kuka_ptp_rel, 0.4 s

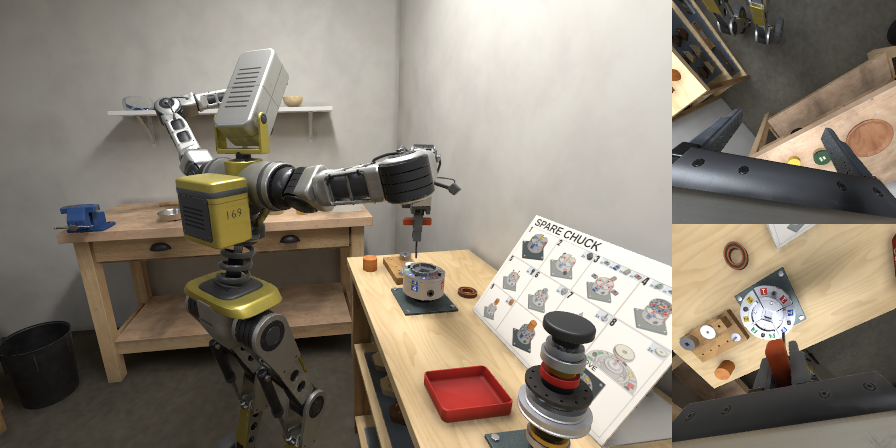R joints 49 107 -42 126 106 -91 -97, 273 -408 209, -2 3 -100, -86 -51 0, 15. L joints -3 131 29 102 136 -100 29, 331 316 410, 0 0 -100, 0 100 0, 110. Torso joints 437. Base. Camera -552 -799 509, 74 60 -28, 62 -78 -3

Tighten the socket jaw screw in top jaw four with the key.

R: PTP_REL {A1 1.32, A2 1.47, A3 -4.24, A4 0.67, A5 -1.58, A6 1.61, A7 -37.57}
R: GRIP(0.0)
L: PTP_REL {A1 -0.05, A2 0.04, A3 0.01, A4 -0.03, A5 0.01, A6 0.02, A7 -0.01}
